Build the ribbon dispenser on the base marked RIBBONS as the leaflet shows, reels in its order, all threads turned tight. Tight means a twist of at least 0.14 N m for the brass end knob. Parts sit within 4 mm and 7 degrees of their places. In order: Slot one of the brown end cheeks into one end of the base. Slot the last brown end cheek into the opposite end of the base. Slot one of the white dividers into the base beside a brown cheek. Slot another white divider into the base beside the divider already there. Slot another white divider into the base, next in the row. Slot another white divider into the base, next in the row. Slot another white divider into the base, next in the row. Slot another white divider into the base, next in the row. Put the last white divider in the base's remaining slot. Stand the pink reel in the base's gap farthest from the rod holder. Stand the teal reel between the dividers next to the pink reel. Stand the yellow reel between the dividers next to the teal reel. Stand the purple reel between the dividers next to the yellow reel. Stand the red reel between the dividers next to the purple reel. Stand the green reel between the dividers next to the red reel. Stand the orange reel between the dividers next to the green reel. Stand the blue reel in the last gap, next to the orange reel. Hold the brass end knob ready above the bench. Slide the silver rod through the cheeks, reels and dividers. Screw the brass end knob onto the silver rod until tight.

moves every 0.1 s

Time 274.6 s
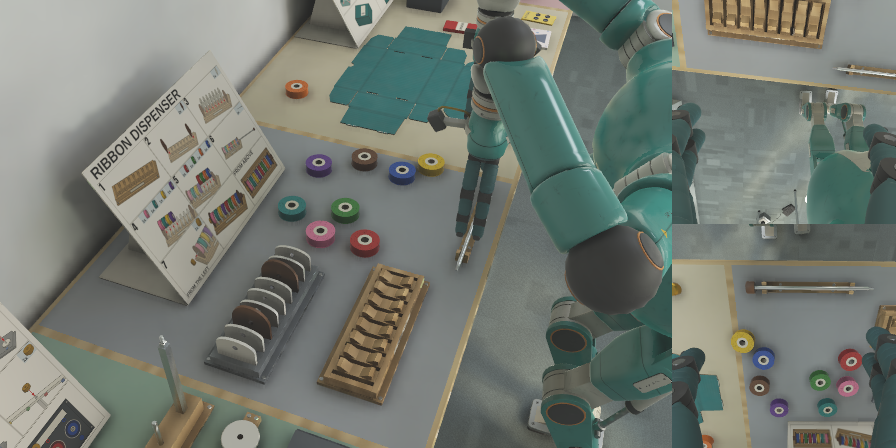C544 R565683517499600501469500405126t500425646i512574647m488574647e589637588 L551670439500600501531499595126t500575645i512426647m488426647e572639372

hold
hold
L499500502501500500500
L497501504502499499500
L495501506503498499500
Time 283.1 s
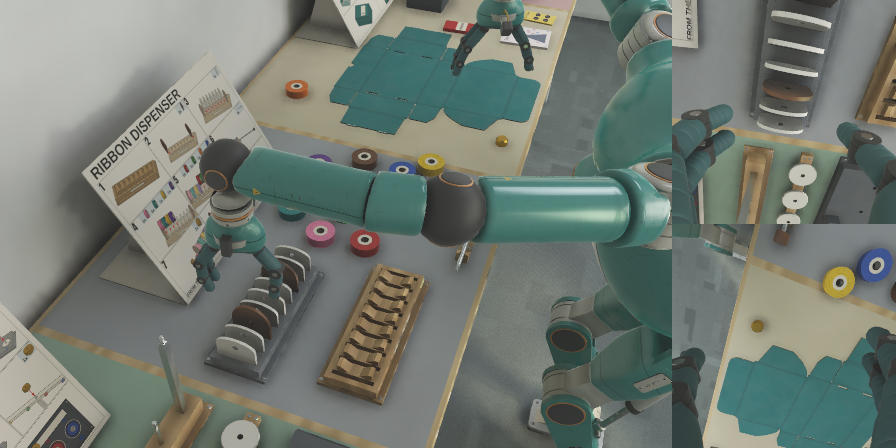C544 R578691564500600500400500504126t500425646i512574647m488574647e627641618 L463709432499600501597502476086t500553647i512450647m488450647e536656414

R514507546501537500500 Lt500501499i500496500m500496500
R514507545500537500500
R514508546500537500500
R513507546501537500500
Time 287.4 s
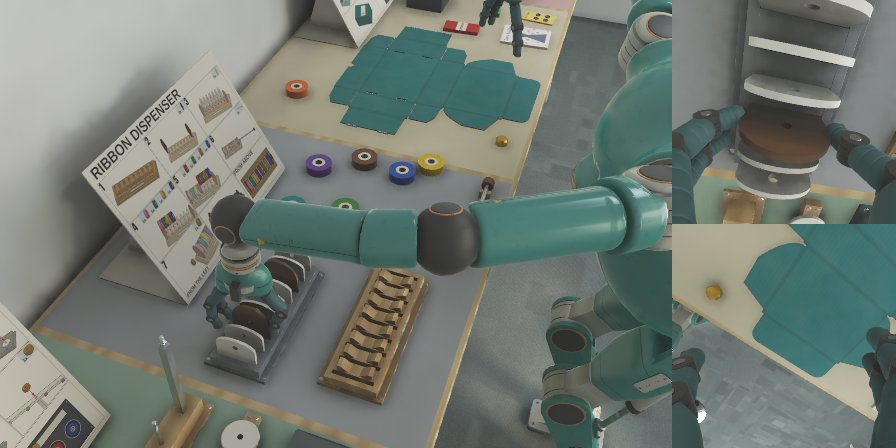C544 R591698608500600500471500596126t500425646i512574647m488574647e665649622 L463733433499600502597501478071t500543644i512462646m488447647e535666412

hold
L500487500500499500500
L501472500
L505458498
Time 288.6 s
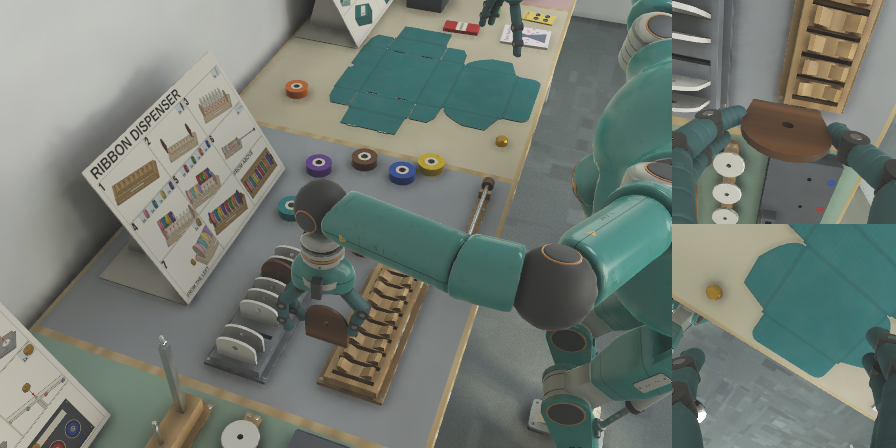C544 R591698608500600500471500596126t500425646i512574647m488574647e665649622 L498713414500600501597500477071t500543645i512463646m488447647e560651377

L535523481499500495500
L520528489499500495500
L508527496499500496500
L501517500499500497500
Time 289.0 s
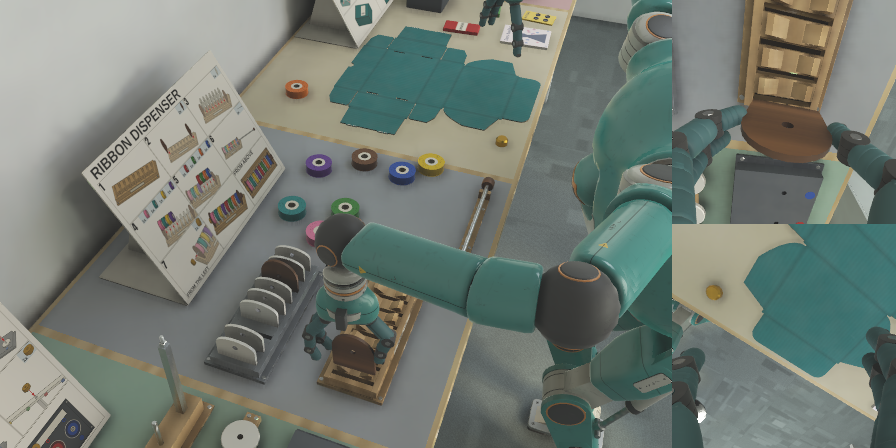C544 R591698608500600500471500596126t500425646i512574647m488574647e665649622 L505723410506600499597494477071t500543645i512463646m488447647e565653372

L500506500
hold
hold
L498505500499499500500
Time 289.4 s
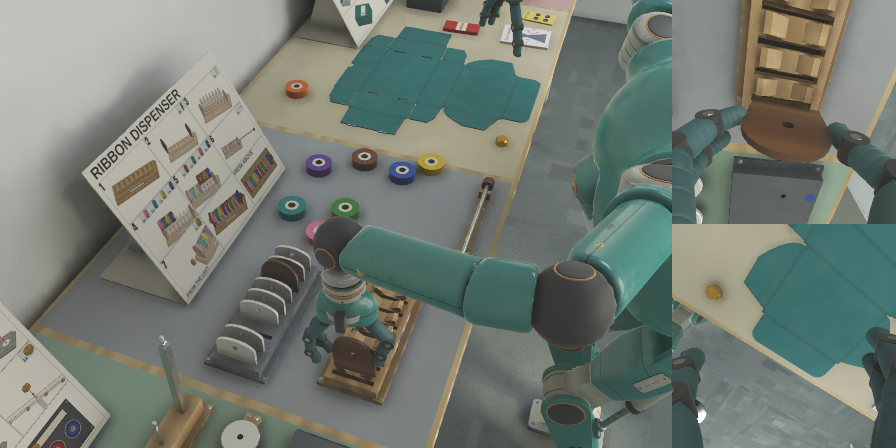C544 R591698608500600500471500596126t500425646i512574647m488574647e665649622 L505725410507600499597493477071t500543645i512463646m488447647e564653373

L497510501498499500500
L498511501
L500508501
L501506500
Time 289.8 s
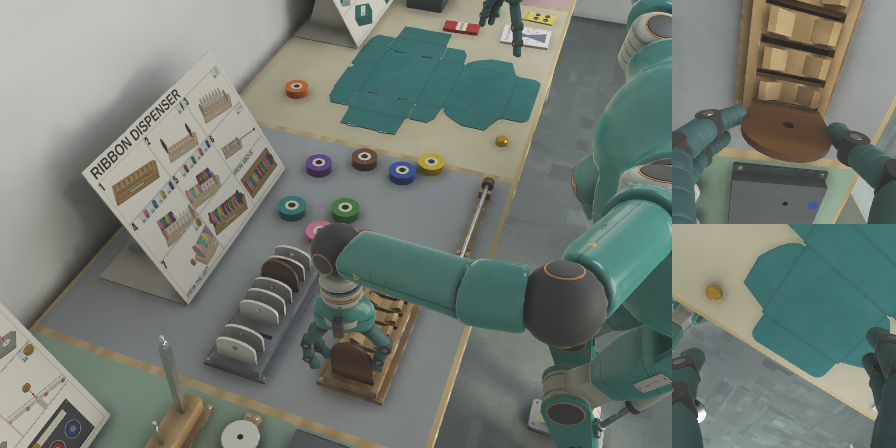C544 R591698608500600500471500596126t500425646i512574647m488574647e665649622 L504729410507600497597492478071t500543645i512463646m488447647e562654374

L500505500
L499503500
L498502500
L500502500501499502500
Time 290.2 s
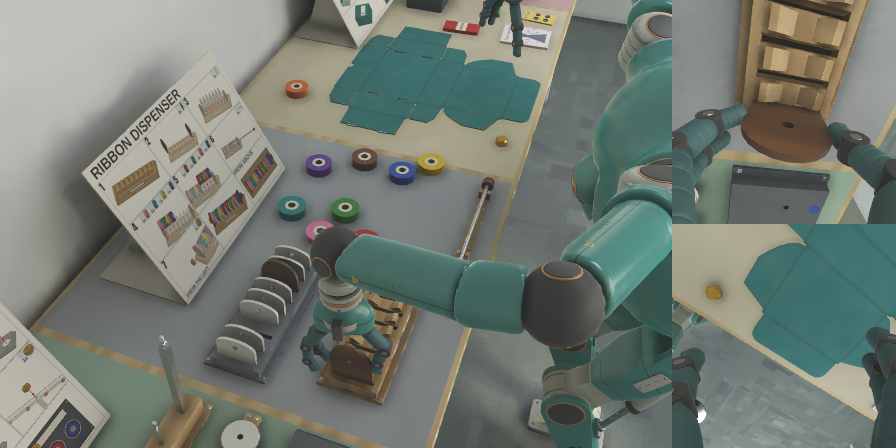C544 R591698608500600500471500596126t500425646i512574647m488574647e665649622 L504730410507600497597493478071t500544645i512463646m488447647e562654374

L501503500502499504500
L502504499502500505500
L503505499502500505500
L502506500
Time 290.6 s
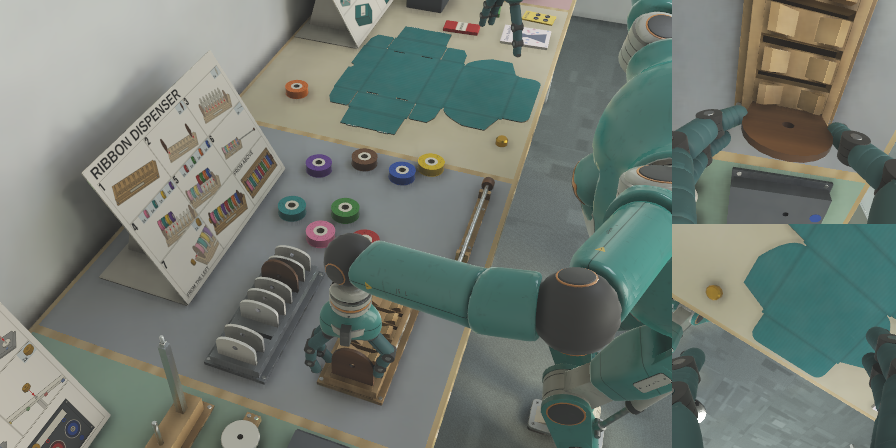C544 R591698608500600500471500596126t500425646i512574647m488574647e665649622 L505732410500600500598500479072t500544645i512463646m488447647e565654371

L501506500
hold
L500501500
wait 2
Lt500515500i500481500m500498500
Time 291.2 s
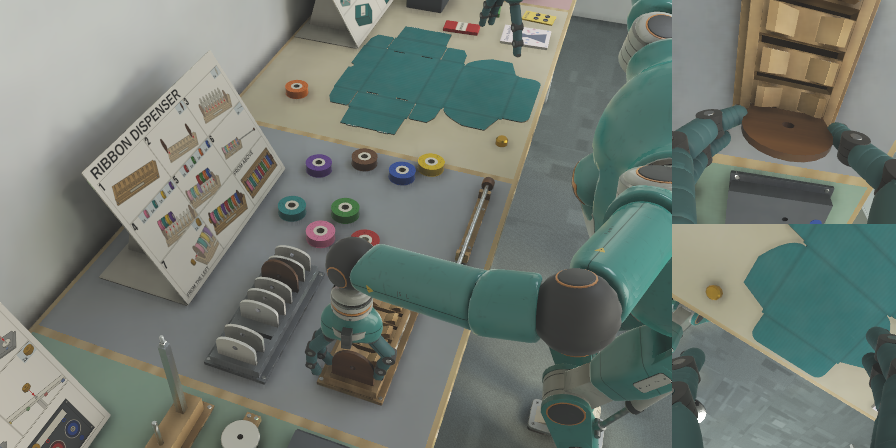C544 R591698608500600500471500596126t500425646i512574647m488574647e665649622 L505734410500600500598500479072t500544645i512463646m488447647e565654371

Lt500521498i500478499
Lt500525496i500477499
Lt500508498i500486498
Lt500494501i500499500
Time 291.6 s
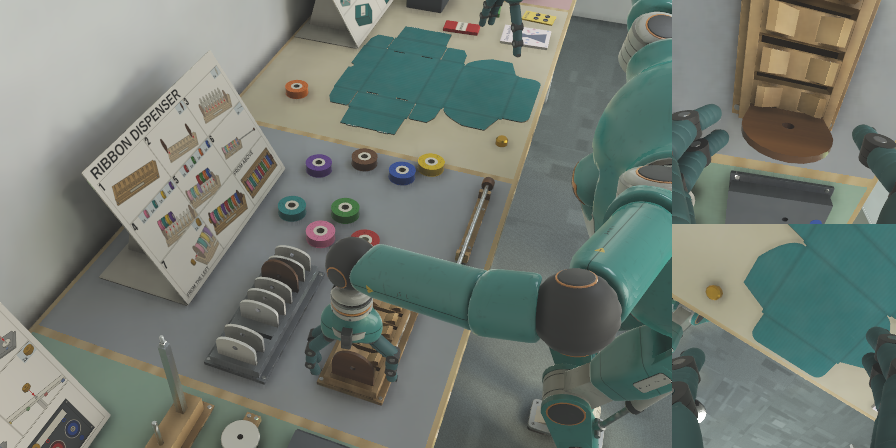C544 R591698608500600500471500596126t500425646i512574647m488574647e665649622 L505734410500600500598500479105t500566643i512441646m488446647e565654371

Lt500489503i500504501
Lt500492502i500506501
Lt500496501
hold
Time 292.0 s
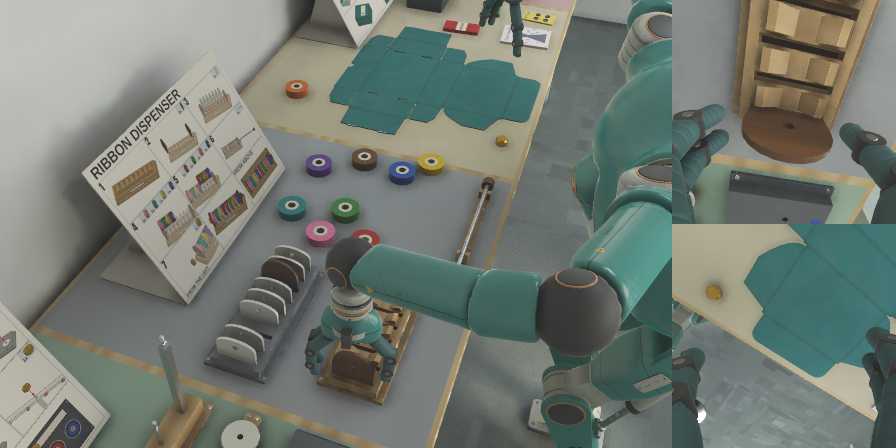C544 R591698608500600500471500596126t500425646i512574647m488574647e665649622 L505734410500600500598500479092t500554646i512445647m488446647e565654371

hold
hold
L500488500
L498476502
L492469512e495493506
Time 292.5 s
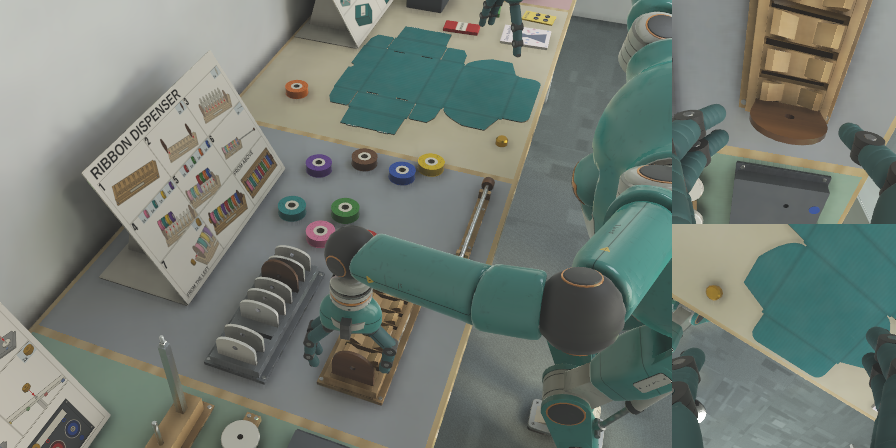C544 R591698608500600500471500596126t500425646i512574647m488574647e665649622 L504727411500600500598500479091t500554646i512446647m488446647e566654371

L485470523e485491515
L477480535500501500500e474495524
L473492542
L472499545500500500500
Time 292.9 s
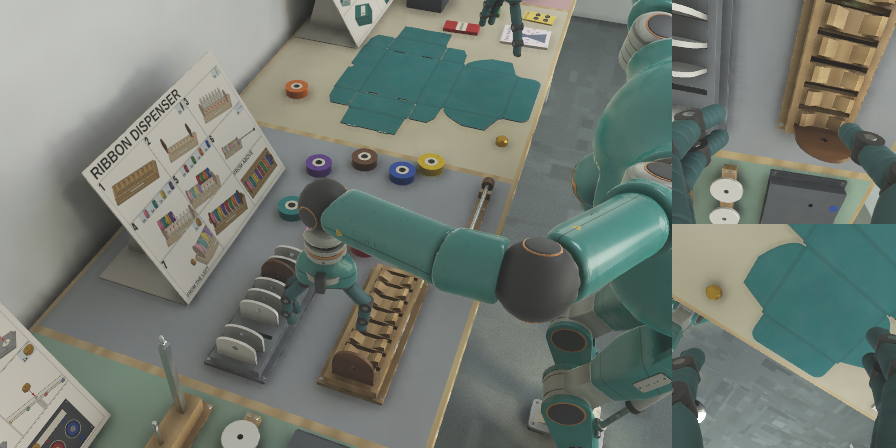C544 R591698608500600500471500596126t500425646i512574647m488574647e665649622 L494720426500600500598500478091t500554646i512446647m488446647e556652380

L471499545501500501500
L471499544
L471499544
L472499544e476504546
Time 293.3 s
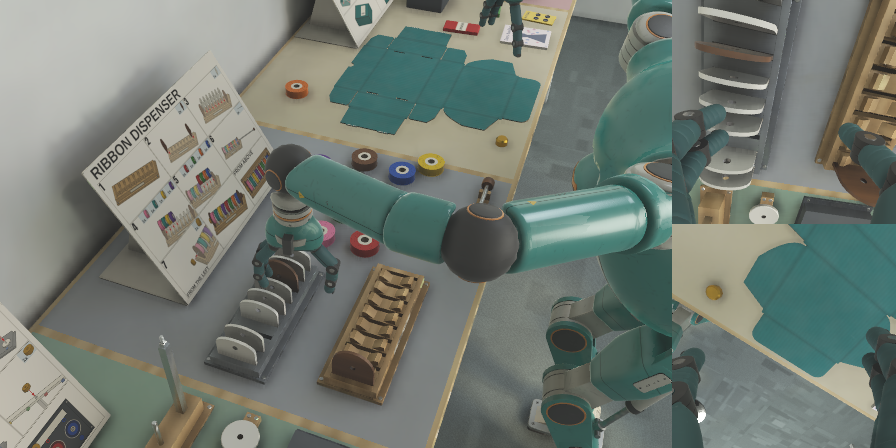C544 R591698608500600500471500596126t500425646i512574647m488574647e665649622 L482719446500600501598500478091t500554646i512446647m488446647e543654398

L474499542501500501500e480502546
L479498533
L485499523
L492499512
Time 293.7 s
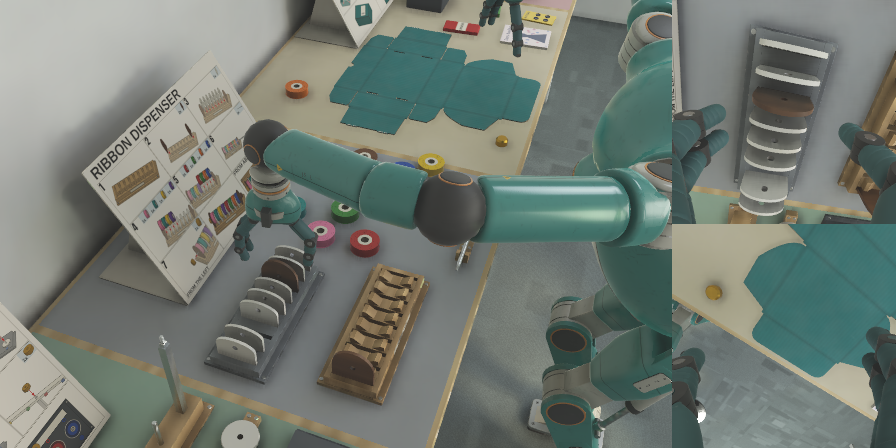C544 R591698608500600500471500596126t500425646i512574647m488574647e665649622 L474719458500600502598501478091t500554646i512446647m488446647e536656415

hold
hold
hold
L500509499
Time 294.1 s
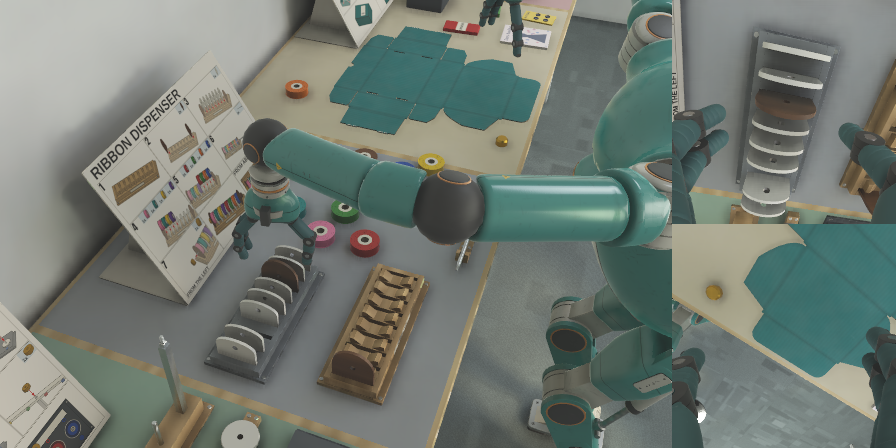C544 R591698608500600500471500596126t500425646i512574647m488574647e665649622 L474719459499600502598501478091t500554646i512446647m488446647e536656416

L500519499
L500526499500501500500
L500527500
L500524500
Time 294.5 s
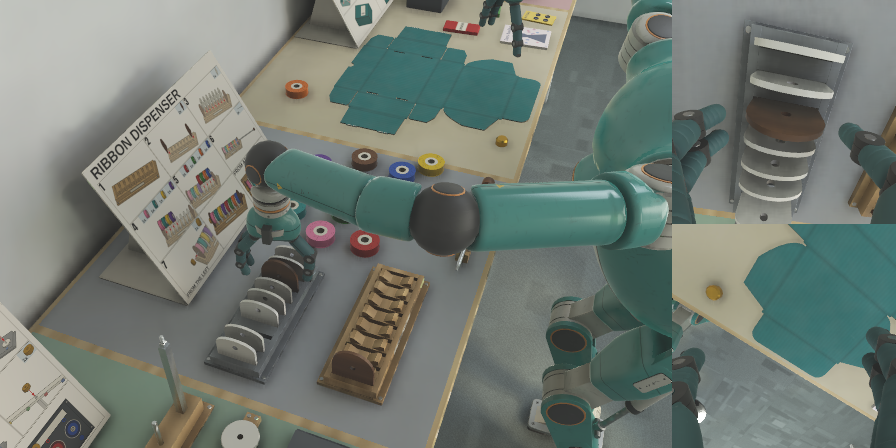C544 R591698608500600500471500596126t500425646i512574647m488574647e665649622 L474730459499600502597501477091t500554646i512446647m488446647e535661415

L501517500
L500509500
hold
hold
hold
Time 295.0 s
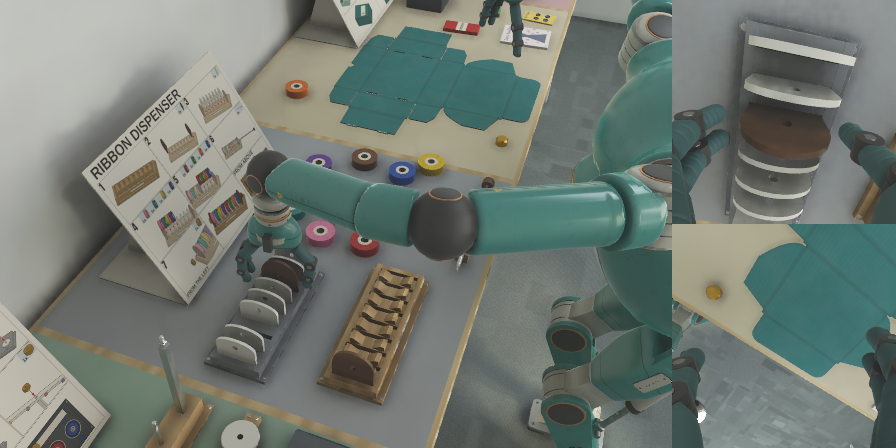C544 R591698608500600500471500596126t500425646i512574647m488574647e665649622 L474733459499600502597501477091t500554646i512446647m488446647e535663415

Lt500488500i500518500
hold
hold
hold
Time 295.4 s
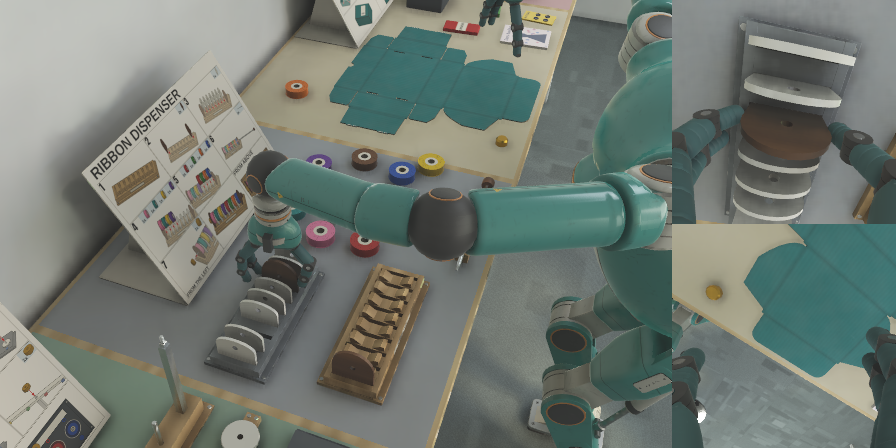C544 R591698608500600500471500596126t500425646i512574647m488574647e665649622 L474733459499600502597501477074t500544646i512460647m488446647e535663415

Lt500495499i500506500
Lt500490498i500509499
Lt500488497i500512498
Lt500488498i500515498
Lt500488498i500519497
Lt500489500i500522497
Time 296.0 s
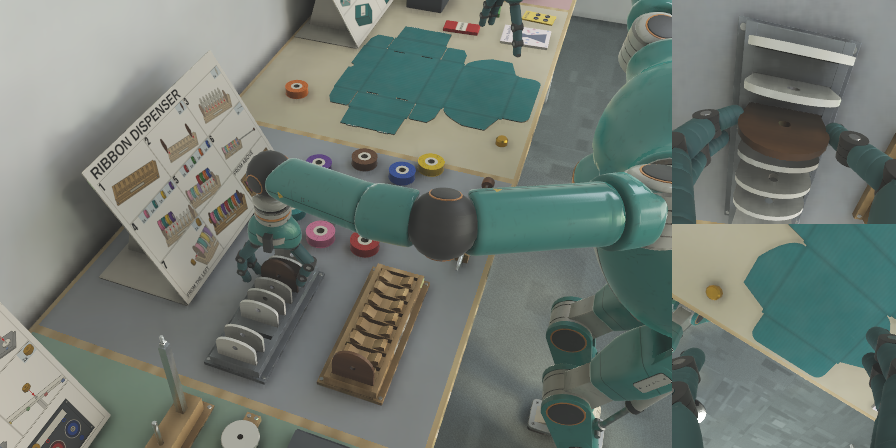C544 R591698608500600500471500596126t500425646i512574647m488574647e665649622 L474733459499600502597501477071t500541644i512460647m488446647e535663415

hold
hold
L500488500
L501475500
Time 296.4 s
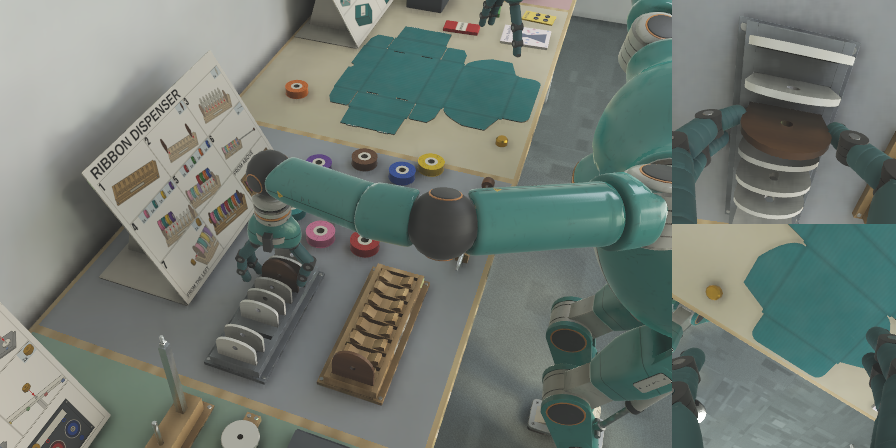C544 R591698608500600500471500596126t500425646i512574647m488574647e665649622 L474732459499600502597501477072t500543645i512462647m488446647e535662415

L504461500e504478497
L509456501
L525464504
L541479505
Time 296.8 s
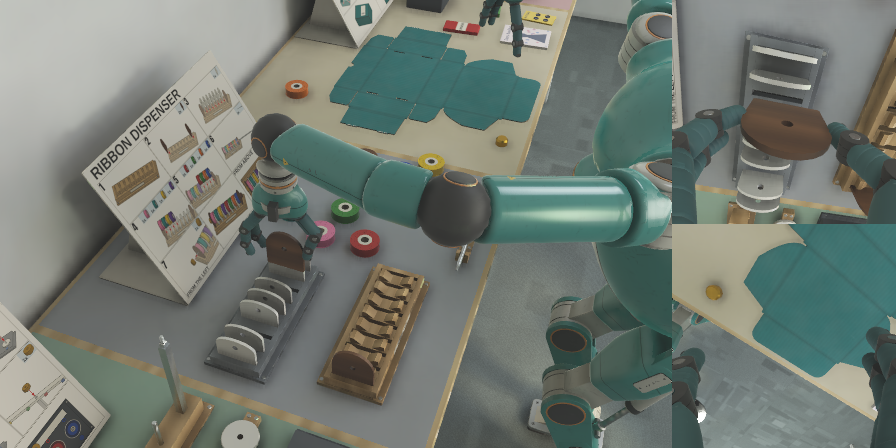C544 R591698608500600500471500596126t500425646i512574647m488574647e665649622 L477716459499600502597502477072t500543645i512462647m488446647e538653411

L549490506
L552497507
L553500507499499498500e512491480
L553500507e512489483
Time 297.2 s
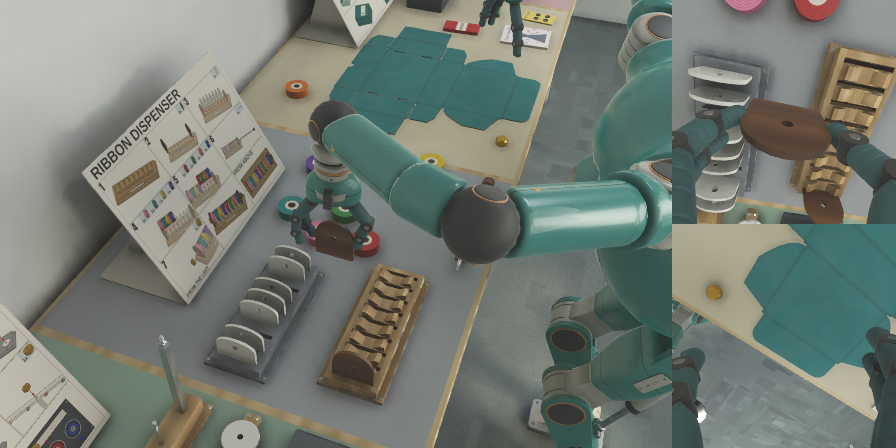C544 R591698608500600500471500596126t500425646i512574647m488574647e665649622 L501713462499600501597501478072t500543645i512462647m488446647e544648400

L553501507
L552503507500500498500
L543514506500500497500
L532525505499500495500
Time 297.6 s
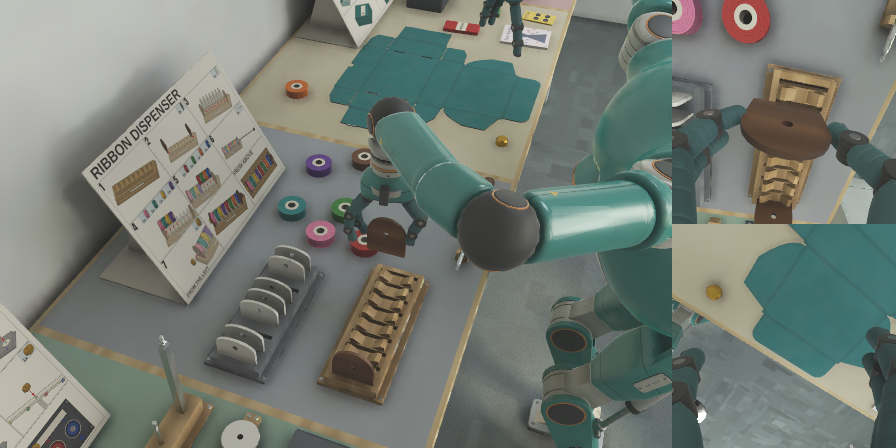C544 R591698608500600500471500596126t500425646i512574647m488574647e665649622 L522715465500600501597500478072t500543645i512462647m488446647e547647395

L517529503498500495500
L505524502499500496500
L500514500
L500505500500500499500
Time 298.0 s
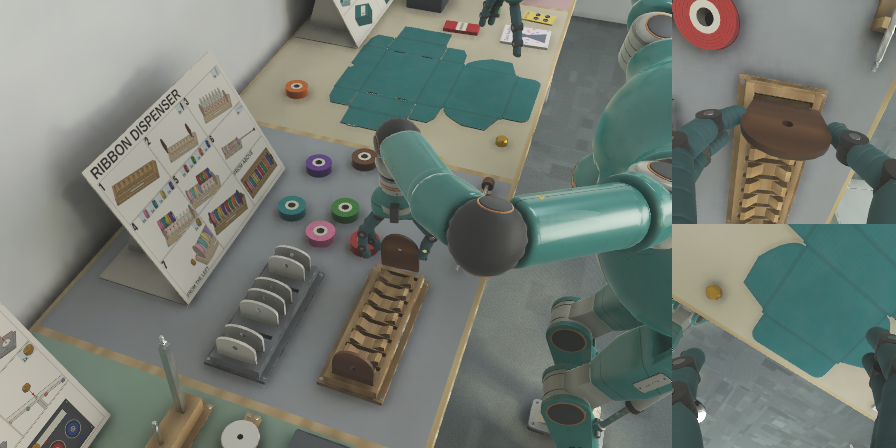C544 R591698608500600500471500596126t500425646i512574647m488574647e665649622 L527725466506600499597494478072t500543645i512462647m488446647e545650397

L500500500
hold
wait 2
L499505500
L499509501499500500500
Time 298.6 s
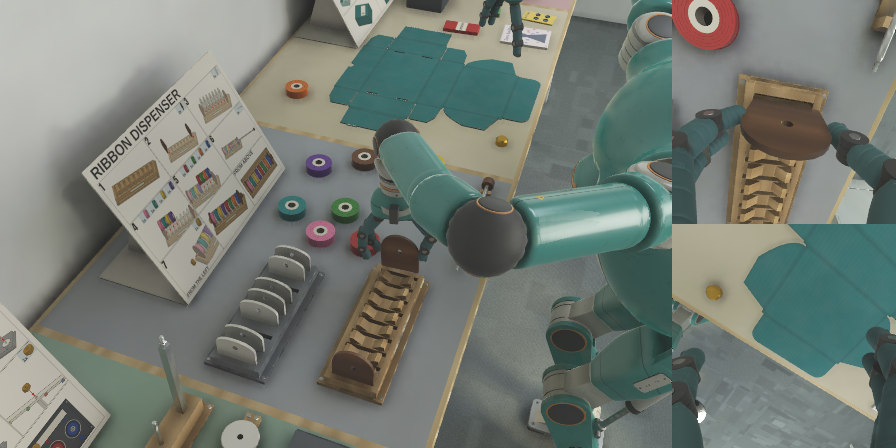C544 R591698608500600500471500596126t500425646i512574647m488574647e665649622 L527726466506600499597494478072t500543645i512462647m488446647e544651397

L500509501
L500507500e499500502
L500506499e500498501
L500505500
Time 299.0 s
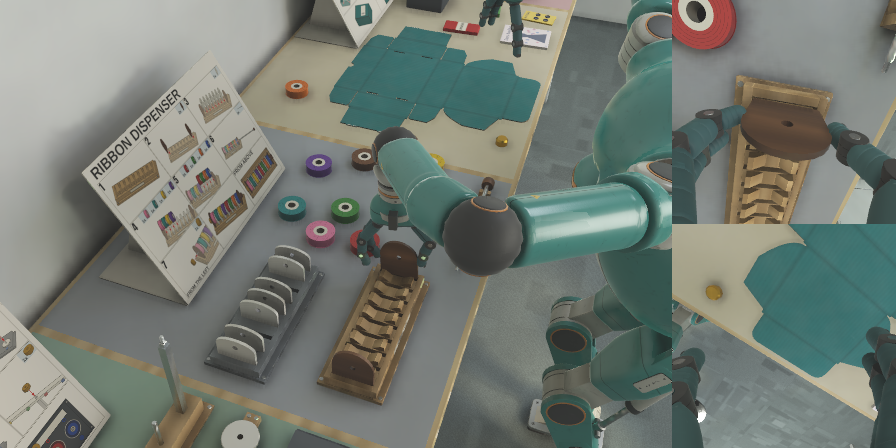C544 R591698608500600500471500596126t500425646i512574647m488574647e665649622 L526729466506600498597493478072t500543645i512462647m488446647e544651398

L499503501
L498502501
L499502500501500502500
L502504499502500505500
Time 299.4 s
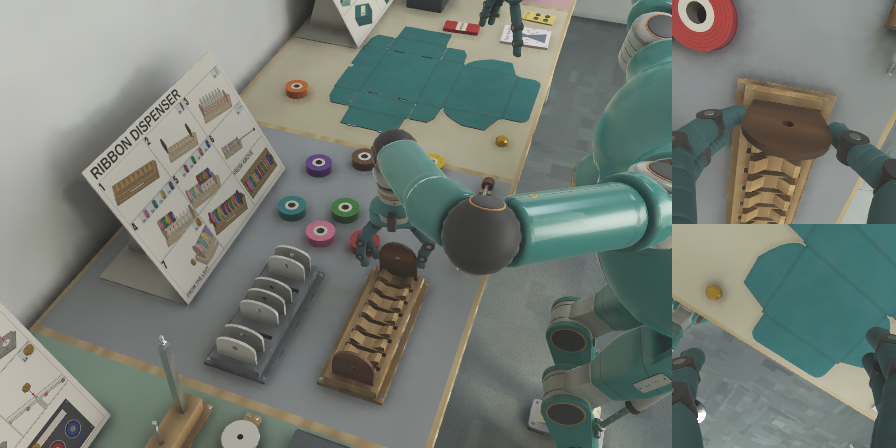C544 R591698608500600500471500596126t500425646i512574647m488574647e665649622 L526730466505600498597494478072t500543645i512463647m488446647e543652398

L503504499502500505500
L503505500502500504500
L502506499501500503500
L501506499
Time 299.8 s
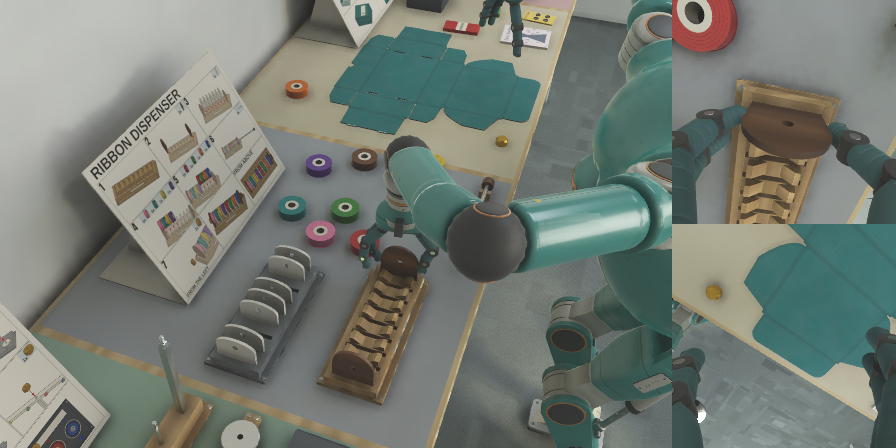C544 R591698608500600500471500596126t500425646i512574647m488574647e665649622 L527732466499600501598501478072t500543646i512462647m488446647e544652396

hold
L500501500
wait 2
Lt500515500i500480500
Lt500521498i500477499
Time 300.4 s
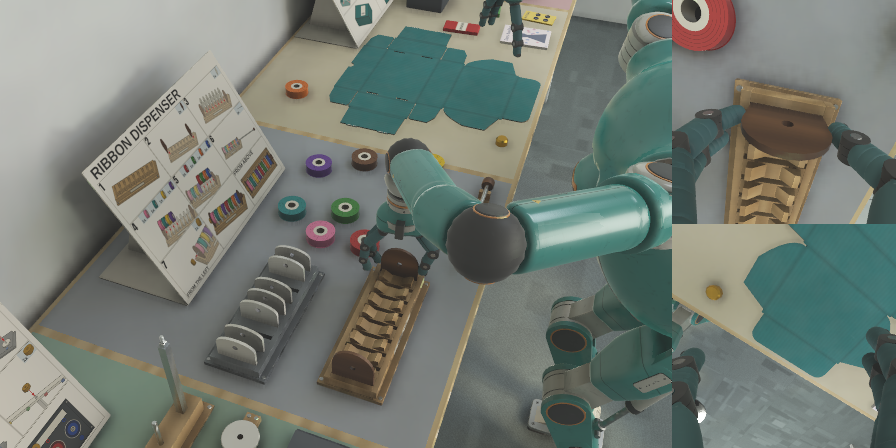C544 R591698608500600500471500596126t500425646i512574647m488574647e665649622 L527733465499600501598501478080t500548646i512457648m488446647e544652396

Lt500525496i500477499
Lt500508499i500487498
Lt500495501i500500499
Lt500490502i500505500
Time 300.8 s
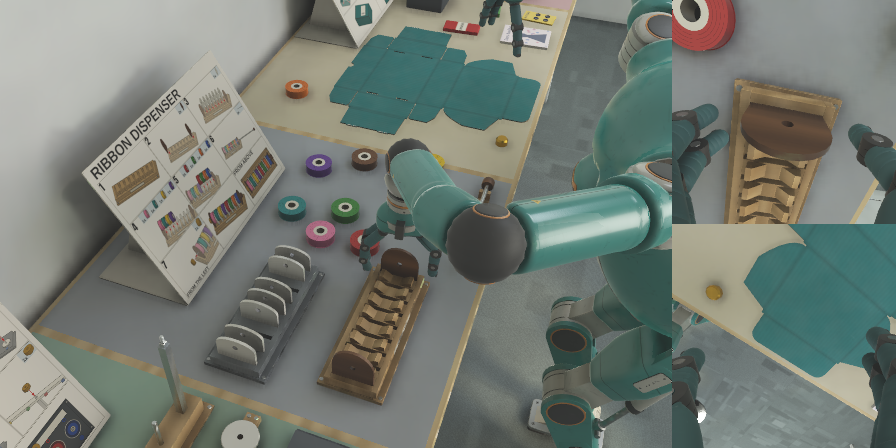C544 R591698608500600500471500596126t500425646i512574647m488574647e665649622 L527733465499600501598501478099t500560645i512441646m488446647e544653396

Lt500492501i500506500
hold
hold
L499488500
L497476498
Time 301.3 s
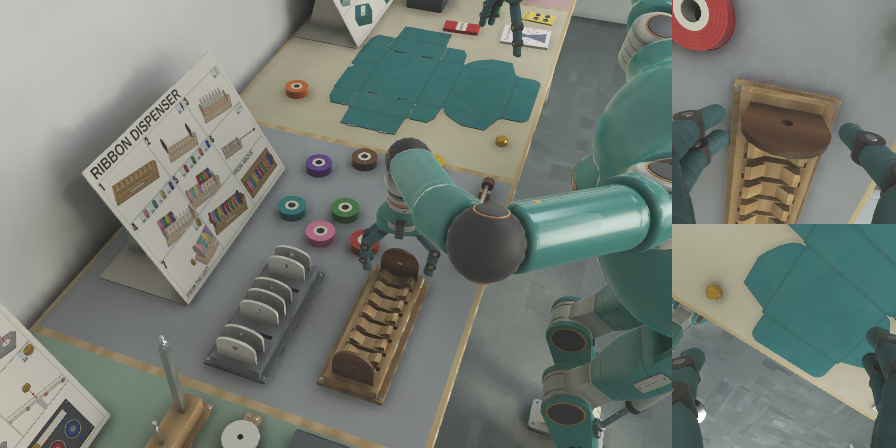C544 R591698608500600500471500596126t500425646i512574647m488574647e665649622 L527732465499600500598501478092t500554645i512445646m488446647e545652396

L486471491
L474473483
L464483476
L459494472
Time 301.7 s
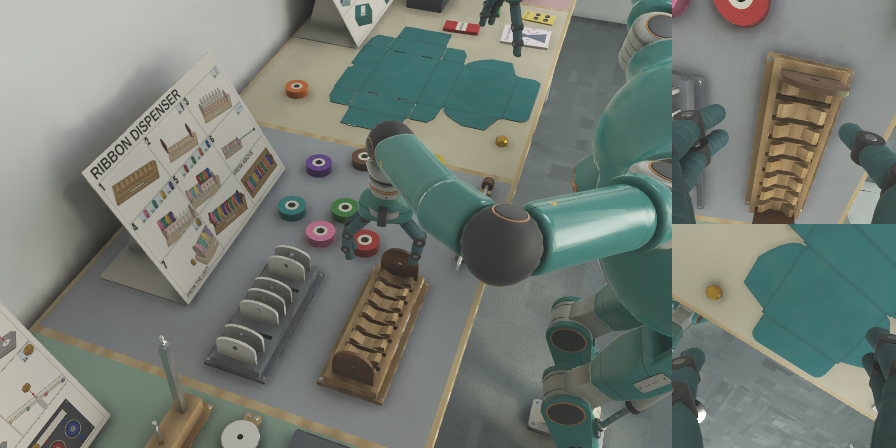C544 R591698608500600500471500596126t500425646i512574647m488574647e665649622 L519721460499600501598502478092t500554645i512445646m488446647e548649391

L456499470e502502496
L456499470e500502499
L455499470e497505502
L456500470e495505505
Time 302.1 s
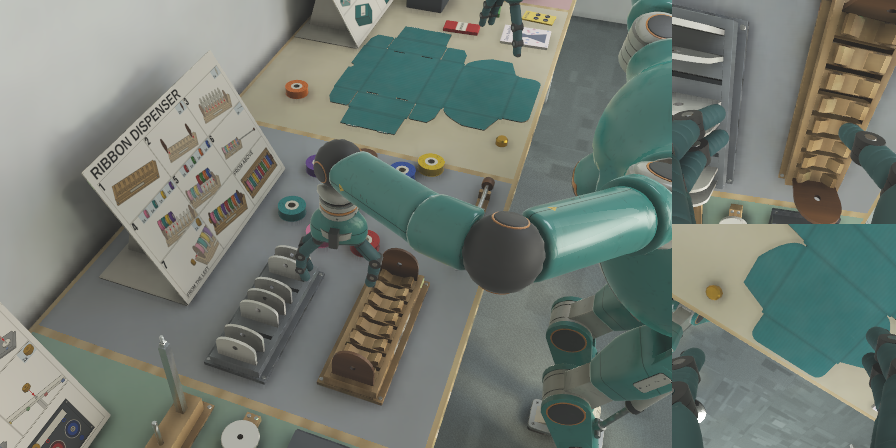C544 R591698608500600500471500596126t500425646i512574647m488574647e665649622 L498720446499600501598501478092t500554645i512445646m488446647e548651390

L456500471
L456500470
L456500470
L456499471500500500500
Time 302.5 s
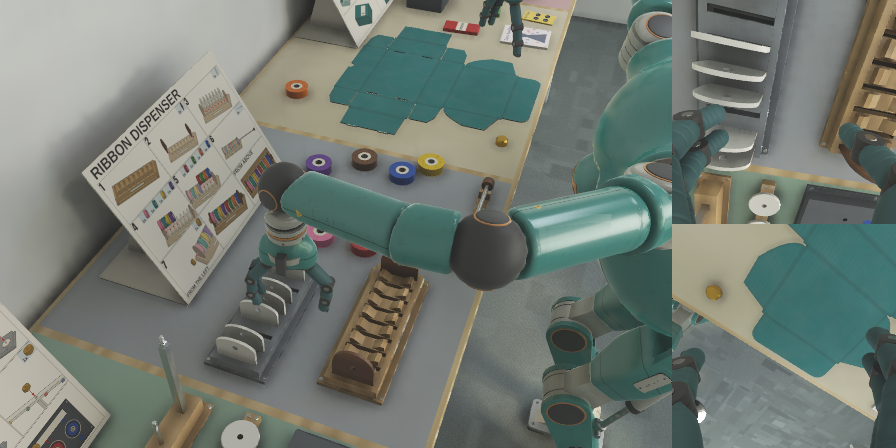C544 R591698608500600500471500596126t500425646i512574647m488574647e665649622 L479720433499600502598501478092t500554645i512445646m488446647e544655396

L460499474
L464499476
L469500480
L475500484
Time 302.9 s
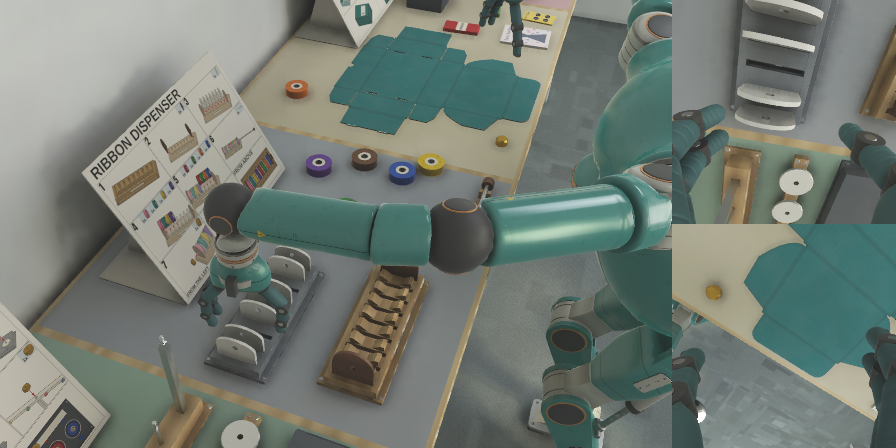C544 R591698608500600500471500596126t500425646i512574647m488574647e665649622 L463720422500600502597501478092t500554645i512445646m488446647e537661409

L483500489
hold
L497499499
L499499499
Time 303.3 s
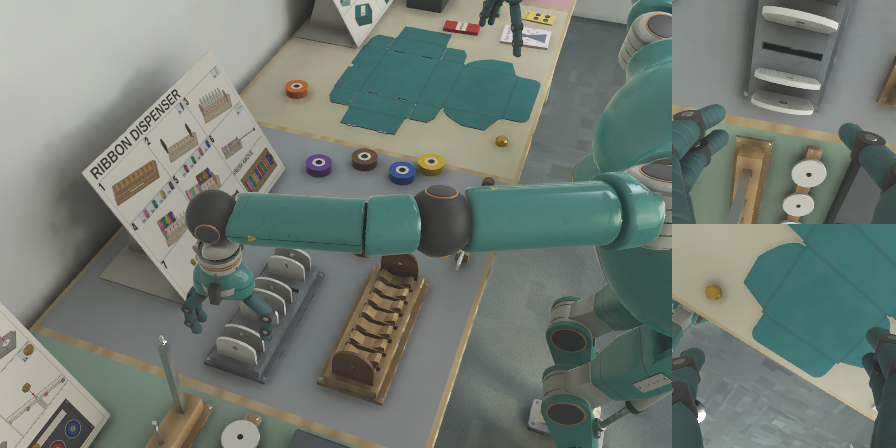C544 R591698608500600500471500596126t500425646i512574647m488574647e665649622 L459720420499600502597501478092t500554645i512445646m488446647e534664419

hold
hold
L499509500
L498518500
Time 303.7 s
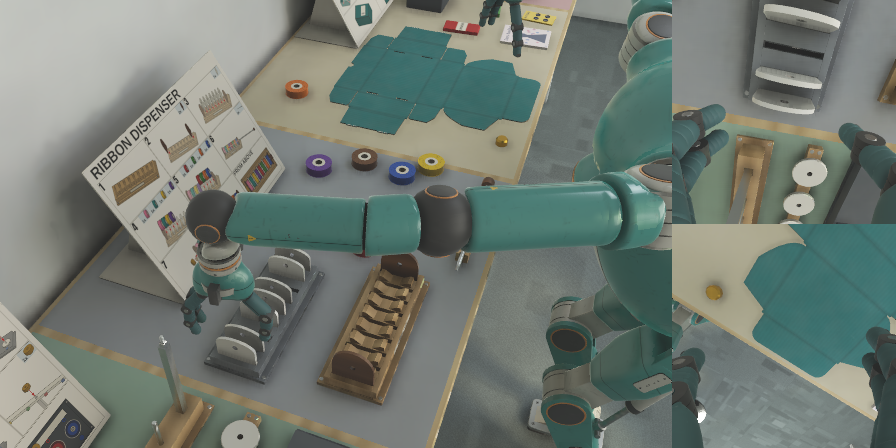C544 R591698608500600500471500596126t500425646i512574647m488574647e665649622 L459721419499600502597501478092t500554645i512445646m488446647e534665419

L499524500
L499525500501500501500
L499522500
L500516500
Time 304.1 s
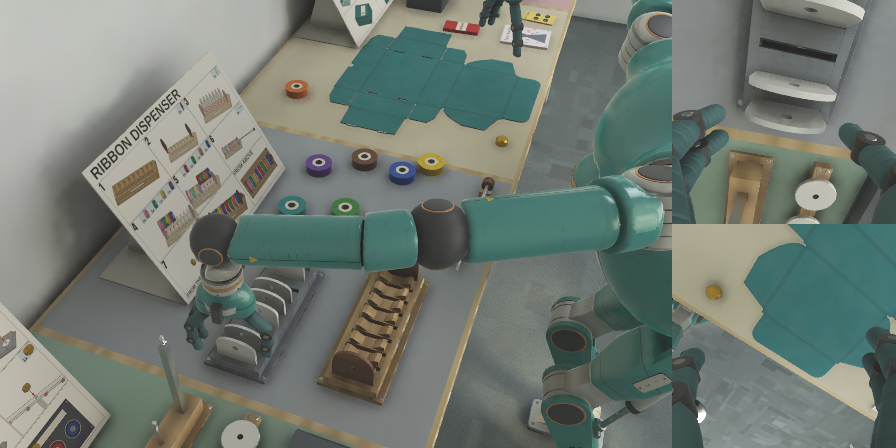C544 R591698608500600500471500596126t500425646i512574647m488574647e665649622 L458730420499600502597502478092t500554645i512445646m488446647e534670418

L500509500
hold
hold
hold
Lt500488500i500519500
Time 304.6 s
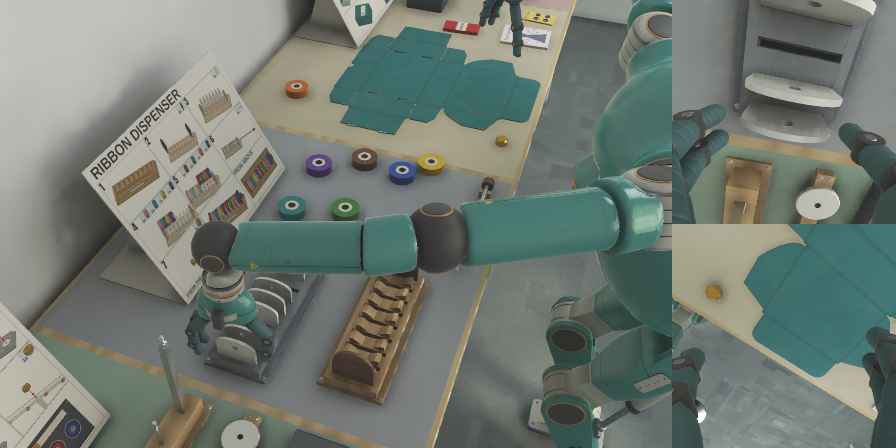C544 R591698608500600500471500596126t500425646i512574647m488574647e665649622 L458733419498600503597502478092t500554645i512445646m488446647e534671418

hold
Li500515500
hold
Lt500494499i500506500
Lt500489499i500509500
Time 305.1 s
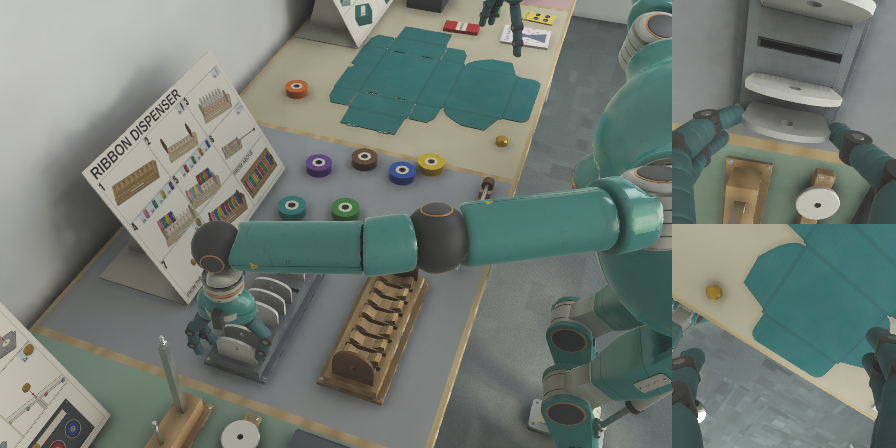C544 R591698608500600500471500596126t500425646i512574647m488574647e665649622 L458733419498600503597502478074t500544645i512461647m488446647e534671418

Lt500487498i500512500
Lt500486499i500515499
Li500518498
Li500520497
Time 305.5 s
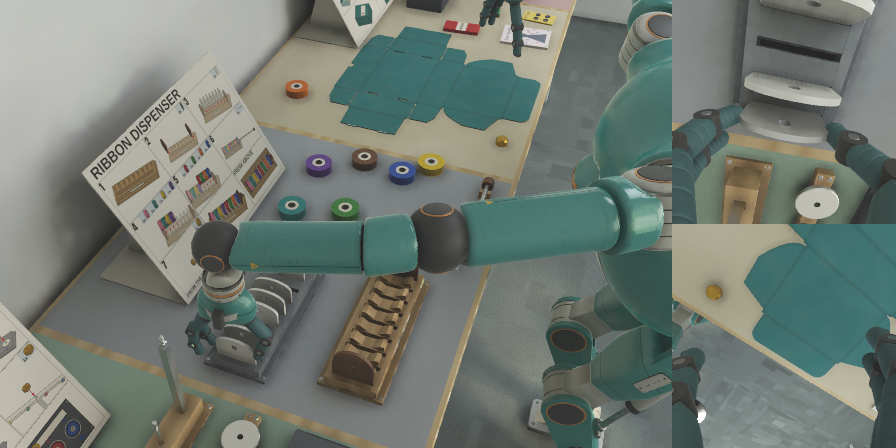C544 R591698608500600500471500596126t500425646i512574647m488574647e665649622 L458733419498600503597502478071t500541645i512460647m488446647e534671417

hold
hold
L500487500
L500472500
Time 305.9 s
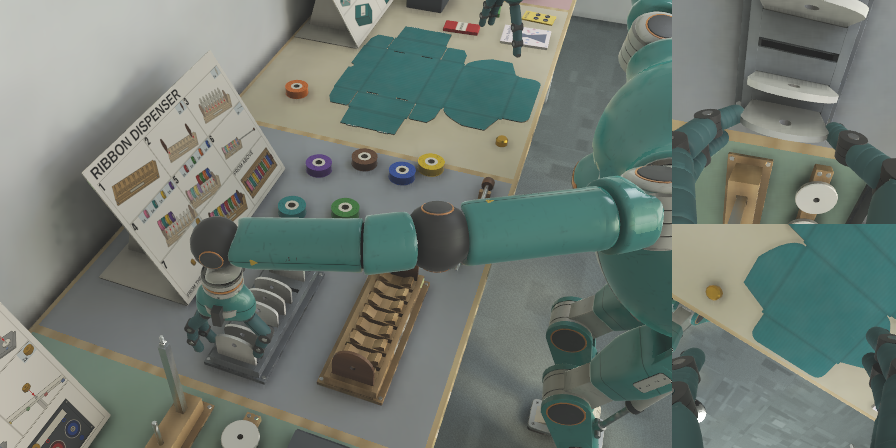C544 R591698608500600500471500596126t500425646i512574647m488574647e665649622 L458730419498600503597502478071t500541645i512461648m488446647e534670417

L501457500
L503452500
L509462500e506473485
Re499503501 L515479499e512475469
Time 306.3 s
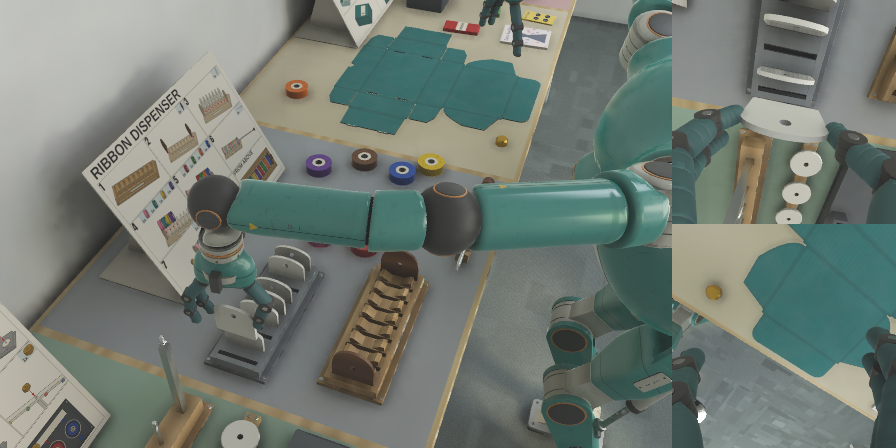C544 R591698608500600500471500596126t500425646i512574647m488574647e665648622 L460713420498600502597502478071t500541645i512461648m488446647e535660415

L519488498
L520492498
L522486499500500500500
L533495499
